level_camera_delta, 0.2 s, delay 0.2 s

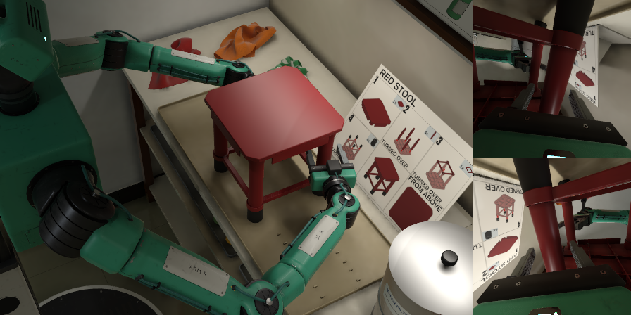R 228 1220 1182, -12 2 99, -99 -2 -12, 72. L 144 1221 1346, 73 0 -68, 68 2 73, 72. Base. Camera 1378, 0 73 69, 100 0 0

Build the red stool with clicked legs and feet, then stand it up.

R502500483 L487500512500500500500 B500500500
